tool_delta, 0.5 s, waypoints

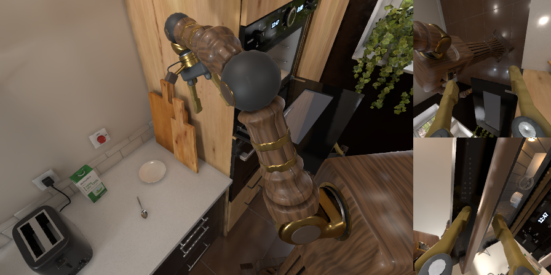R 478 707 644, -51 -80 31, -62 60 51, 43. L 2 379 493, 37 85 -38, -76 51 39, 100. Camera 1901, -3 72 69, 100 4 0

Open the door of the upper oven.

R499502489500500499501 L466489536474518511500
